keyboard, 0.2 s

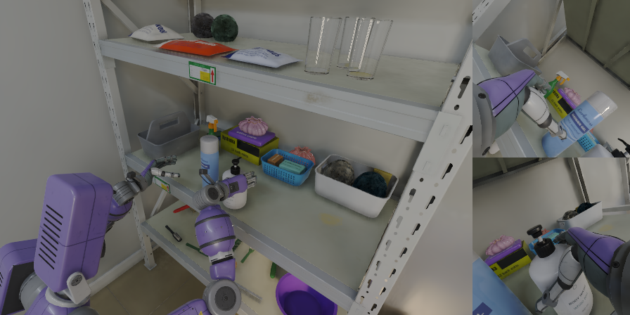R 14 596 839, -2 45 89, 98 -18 11, 96, tips 11 -26 114, 21 115 119, 4 115 120, -13 116 116. L -233 577 882, 95 7 31, 30 14 -94, 94, tips 15 8 124, 21 -102 125, 4 -100 126, -13 -102 122. Camera 1661, 1 51 86, 100 -3 0

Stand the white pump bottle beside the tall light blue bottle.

R> thumb 2 0 0 L> x19 thumb 0 3 -1 index -3 -3 -1 middle 0 46 -27 ring 1 47 -16
